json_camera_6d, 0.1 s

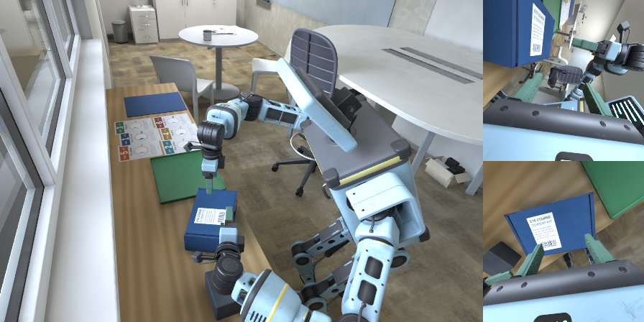R -106 77 1083, -5 81 59, 8 -59 81, 80. L -39 189 934, -1 -45 89, 5 -89 -45, 80. Base. Camera 899, 5 -81 -59
{"right": {"position": [-0.106, 0.077, 1.083], "rotation": [-0.996, -0.086, 0.036, 0.080, -0.586, 0.807], "gripper": 0.080}, "left": {"position": [-0.039, 0.189, 0.934], "rotation": [-0.999, -0.039, -0.033, 0.049, -0.892, -0.449], "gripper": 0.080}, "base": [0.000, 0.000, 0.000]}

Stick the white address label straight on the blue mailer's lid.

{"done": true}
